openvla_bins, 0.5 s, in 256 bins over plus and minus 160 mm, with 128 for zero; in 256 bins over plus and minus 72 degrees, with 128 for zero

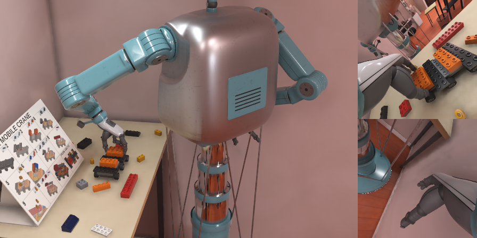R 301 98 2009, 42 83 37, -78 11 62, 96, tips 15 -12 123, 21 106 124, 4 106 125. L -254 127 1822, 1 90 44, -98 -7 17, 37, tips 15 -12 124, 15 -84 125, 6 -44 63. Base. Camera 982, -1 -89 -45

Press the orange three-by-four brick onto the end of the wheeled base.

128 128 128 128 128 128 255 128 128 128 128 128 128 128 128 128 129 126 127 128 128 128 60 128 128 128 128 128 128 128 128 128 128 128 128
